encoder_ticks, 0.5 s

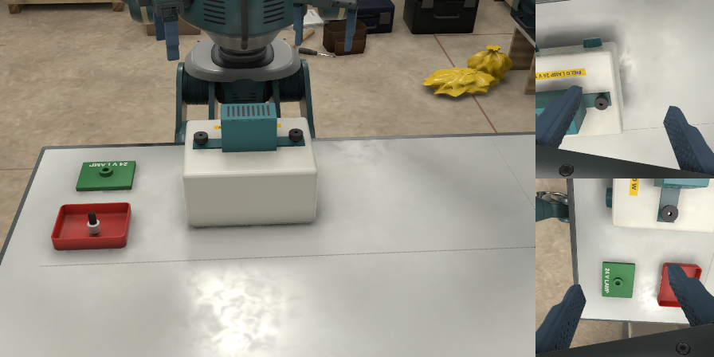R joints 136 36 -108 101 -53 94 134, 397 -146 298, 0 -1 -100, 96 29 0, 80. L joints 119 37 -86 101 117 -105 -130, 398 136 295, 0 0 -100, 33 95 0, 80. Torso joints 254. Base. Camera 1488 -36 790, -81 5 -59, 6 100 0
3596,2458,819,3199,1447,3123,3570,80,3396,2464,1074,3196,3383,849,569,80,254,0,0,2048

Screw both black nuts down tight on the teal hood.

done
